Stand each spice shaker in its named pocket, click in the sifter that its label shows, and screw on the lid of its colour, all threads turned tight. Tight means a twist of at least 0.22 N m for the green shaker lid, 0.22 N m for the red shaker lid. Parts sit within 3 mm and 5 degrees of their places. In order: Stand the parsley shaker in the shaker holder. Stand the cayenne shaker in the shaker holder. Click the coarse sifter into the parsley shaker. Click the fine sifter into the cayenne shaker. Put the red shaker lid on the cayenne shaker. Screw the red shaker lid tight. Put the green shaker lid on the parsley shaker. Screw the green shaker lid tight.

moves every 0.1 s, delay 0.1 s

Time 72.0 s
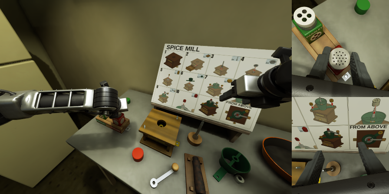C535 R577553318514579560597500477061e627522243 L464584338485577562597500523035e400541294

L500520499
L500526499
L500527499
hold
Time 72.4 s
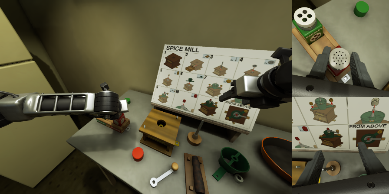C535 R577553318514578561597501477061e627522244 L464585339484574565597499524036e401543295

hold
L500526500
L500524500
L500514500
L500503500e498493500
L500496500e498492500
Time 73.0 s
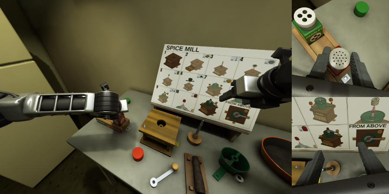C535 R577553318514579560597500477061e627522243 L464584339484575564597500524036e401543295

L500490500
L500491499
hold
hold
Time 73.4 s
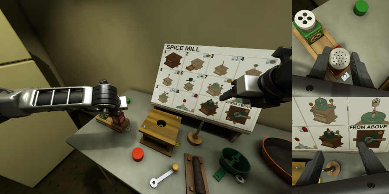C535 R577553318514579560597500477061e627522243 L464582338486577562597500523036e400540294

L500503500
L500507500
L500508499
L500506499500500500517
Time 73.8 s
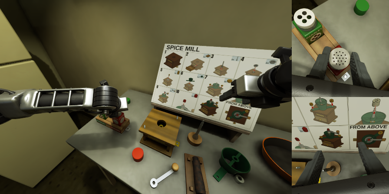C535 R577553318514579560597500477061e627522243 L464584338485577562597500523036e400541294

hold
hold
hold
L500498500499500500521
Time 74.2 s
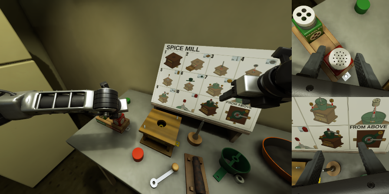C535 R577553318514579560597500477061e627522243 L464585338485577562597500523053e400541294

L499490498499501501500
L498483492497502501500
L494489479493504501500
L491500467488506502500
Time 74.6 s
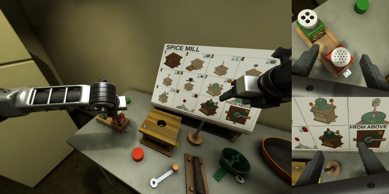C535 R577553318514579560597500477061e627522243 L463580335486579559598502521074e400539294

L493508460486508502500
L499512459485509502500e493498494
L507514460485510502500
L516515462485510501500
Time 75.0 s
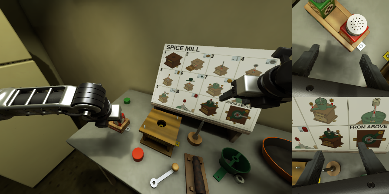C535 R577553318514579560597500477061e627522243 L461583319490590543599508508074e395538290

L523515464485510501500
L528515467485510500500
L532515472485510499500
L535515479485511499500
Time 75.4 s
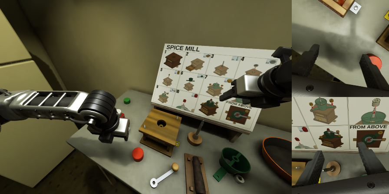C535 R577553318514579560597500477061e627522243 L472590303494597524599508490074e402541295

L537515487486511498500
L536514492487509498500
L529511496490507498500
L520507498494505498500
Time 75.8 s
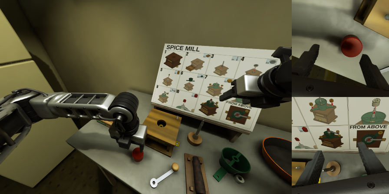C535 R577553318514579560597500477061e627522243 L487596298498600504597503475074e415546302

L510503499497503498500
L503501500
L500500500500500500500
hold
L500502500500500500485
